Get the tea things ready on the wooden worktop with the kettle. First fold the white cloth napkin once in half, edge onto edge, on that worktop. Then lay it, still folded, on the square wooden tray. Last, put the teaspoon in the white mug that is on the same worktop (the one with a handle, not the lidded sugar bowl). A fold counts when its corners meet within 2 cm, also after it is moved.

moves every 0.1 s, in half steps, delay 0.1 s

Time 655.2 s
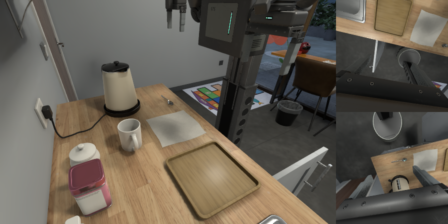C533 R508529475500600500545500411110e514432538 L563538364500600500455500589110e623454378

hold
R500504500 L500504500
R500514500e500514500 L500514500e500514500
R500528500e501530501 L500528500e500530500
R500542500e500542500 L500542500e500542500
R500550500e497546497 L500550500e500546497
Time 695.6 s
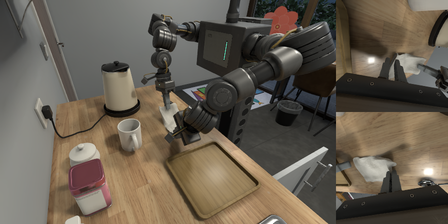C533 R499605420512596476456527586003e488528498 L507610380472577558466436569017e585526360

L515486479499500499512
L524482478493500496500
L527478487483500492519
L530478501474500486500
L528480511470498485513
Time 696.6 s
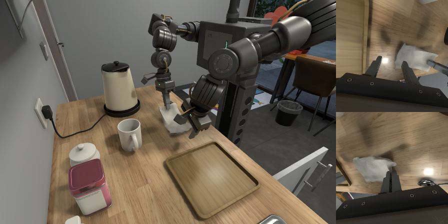C533 R499605420512596476456527586003e488528498 L517603378482591536459459582056e589511364

hold
hold
hold
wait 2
L499498501
hold
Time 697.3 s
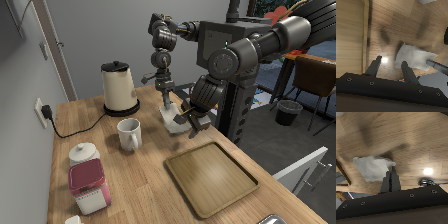C533 R499605420512596476456527586003e488528498 L517603378482591537459459582056e588511364

hold
L501500501
R504490496499500499500
R508470486493500496500
R514452474486500495500
R519442466483502492500
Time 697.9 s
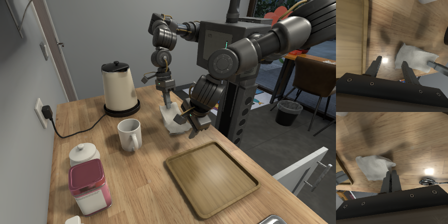C533 R500603418514596474457529585003e488527498 L517603378482591537459459582056e588511364

R523438461480502489500
R526440456480500489500
R526448453479498490500
R525456452481500490500
R522464457484500493500
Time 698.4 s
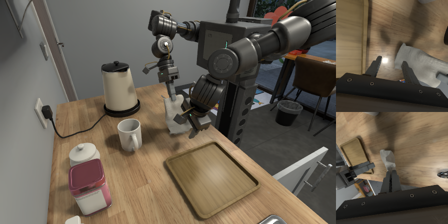C533 R505588408521588458460547579003e488524499 L517603378482591537459459582056e588511364

R519470463487500493500
R512480476490500496500
R505492489
R501498499
hold
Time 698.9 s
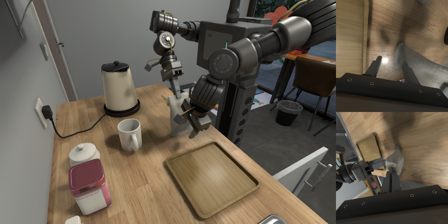C533 R509581400525583450463556574003e490524497 L517603378482591537459459582056e588511364

hold
hold
R489514520506500503500
R479528539514500505500
R471540553520500508500
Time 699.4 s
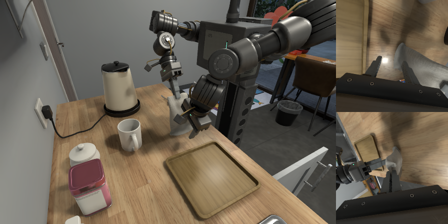C533 R508583402524584452462554575003e489524498 L517603378482591537459459582056e588511364

R470548557521500510500
R473554554520500511500
R477556547520500511500
R478554540519500510500
R482550533517500508500
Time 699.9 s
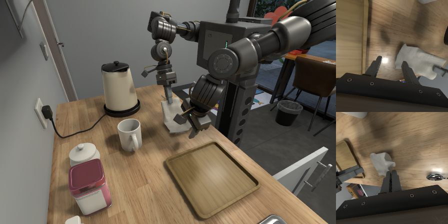C533 R501597416516594468458535584003e487525500 L517603378482591537459459582056e588511364

R486542526514500505500
R490536521511500505500
R493520513507500504500
hold
hold
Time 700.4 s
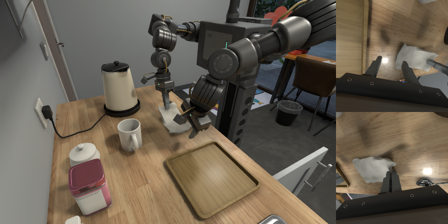C533 R498606421512597478457525587003e488528498 L517603378482591537459459582056e588511364

hold
R501500499 L503502514489498500497
R501500499497500500500 L506506531479498502500
R501498499 L511508552466498501500
R501498499496500499500 L515510565459496499488
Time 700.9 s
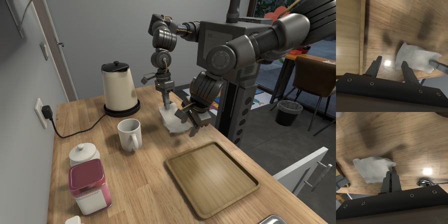C533 R498606421511597477457526586003e488528498 L518604382481594527458467585053e589509365

R501498499 L517512566458496501500
R500500497 L512516556462496502500e442478531
R501500496499500499500 L508518541473498502500e448502519
R503500494497500500500 L505520524483498500500e460518506
L503512511
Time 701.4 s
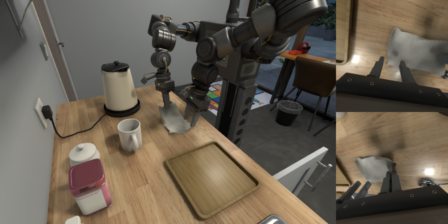C533 R498605420513596475457528586003e487529498 L521608396480598495456496590043e577503372

R501500499500500500500
hold
L500500500
hold
hold
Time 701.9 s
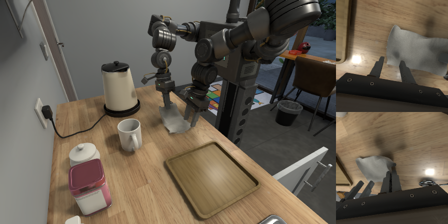C533 R499605419512596474457528586003e487529498 L521609397480598493455498589043e575505372

hold
L501502499
hold
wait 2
L501502499500502500500
L503508497500506500500
